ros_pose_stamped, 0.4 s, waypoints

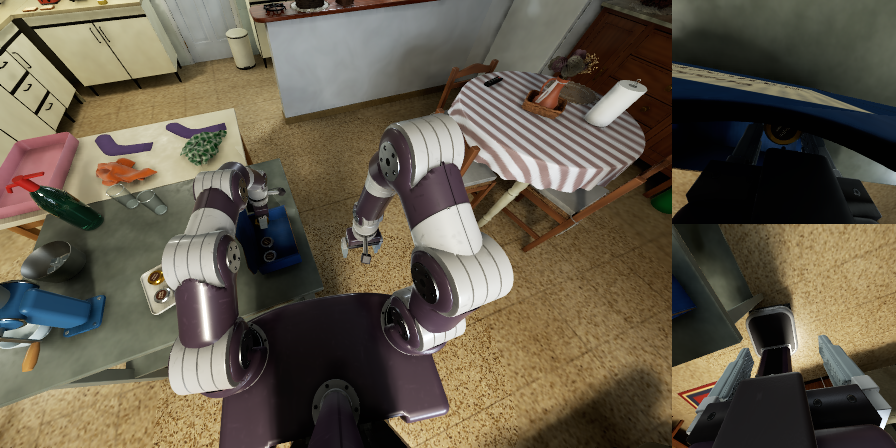R 317 -147 169, 0 0 -100, 0 -100 0, 94. L 555 199 90, -3 17 -99, 98 18 0, 53. Base. Camera 11 -12 856, 52 -9 -85, -17 -99 0
right_pose: {position: {x: 0.3172, y: -0.1475, z: 0.1694}, orientation: {x: -1.000, y: 0.000, z: 0.001, w: 0.000}}
right_gripper: {position: 0.0940}
left_pose: {position: {x: 0.5549, y: 0.1987, z: 0.0897}, orientation: {x: -0.636, y: -0.767, z: -0.056, w: 0.065}}
left_gripper: {position: 0.0528}
base: {forward: 0.0000, left: 0.0000, turn_left: 0.000}

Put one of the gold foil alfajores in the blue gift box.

right_pose: {position: {x: 0.3176, y: -0.1473, z: 0.1692}, orientation: {x: -1.000, y: 0.000, z: 0.000, w: 0.000}}
left_pose: {position: {x: 0.5554, y: 0.2051, z: 0.0279}, orientation: {x: -0.640, y: -0.764, z: -0.056, w: 0.065}}
left_gripper: {position: 0.0495}
base: {forward: 0.0000, left: 0.0001, turn_left: 0.000}
